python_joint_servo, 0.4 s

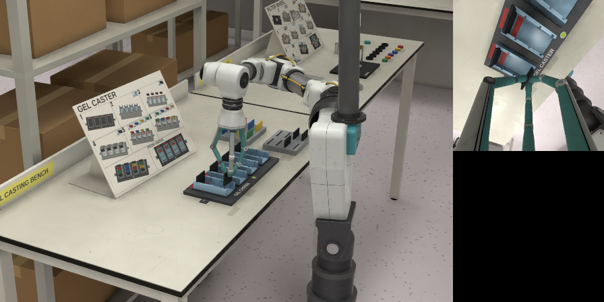R joints 89 57 -72 130 -82 98 85, 347 -148 979, 1 8 -100, -98 19 1, 0, tips 0 -9 198, 3 3 199, -4 3 198. Torso joints 311. Base. Camera -172 1802 1953, 24 -88 -41, -96 -27 1
arm.servo_j([1.554, 0.990, -1.256, 2.268, -1.438, 1.716, 1.479])
arm.gripper.move(0.000)
arm.move_thumb(0.000, -0.009, 0.198)
arm.move_index(0.003, 0.003, 0.199)
arm.move_middle(-0.004, 0.003, 0.198)
torso.move(0.311)
base.move(0.000, 0.000, 0.000)

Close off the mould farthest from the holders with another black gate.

arm.servo_j([1.545, 0.992, -1.260, 2.274, -1.446, 1.709, 1.470])
arm.gripper.move(0.038)
arm.move_thumb(0.000, 0.016, 0.187)
arm.move_index(-0.027, -0.016, 0.180)
arm.move_middle(0.026, -0.015, 0.181)
